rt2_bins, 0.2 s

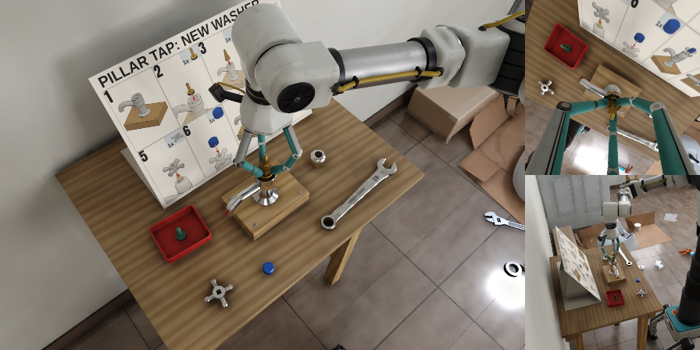R 523 -84 974, 0 0 -100, 6 -100 0, 16, tips 0 -14 199, 13 6 199, -12 9 199. Base. Camera 177 175 1633, 43 -31 -85, -59 -81 0

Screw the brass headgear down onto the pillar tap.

0 128 128 128 128 128 129 253 128 127 129 130 129 129 127 129 129 128 128 128
